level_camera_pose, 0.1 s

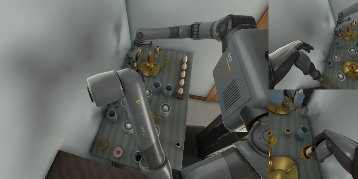R -73 878 765, 0 100 -1, -76 -1 -65, 22, tips 17 27 124, 25 65 125, 6 66 124, -14 43 56. L -142 494 284, 0 100 1, 55 1 -83, 96, tips 17 13 122, 29 -106 123, 6 -107 125, -13 -40 67. Base. Camera 1018, -7 86 51, 100 8 0
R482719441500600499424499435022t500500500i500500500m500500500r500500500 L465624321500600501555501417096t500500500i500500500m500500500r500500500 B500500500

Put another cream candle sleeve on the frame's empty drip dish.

R482720441500600499424499435008t501516495i499491497m500493497
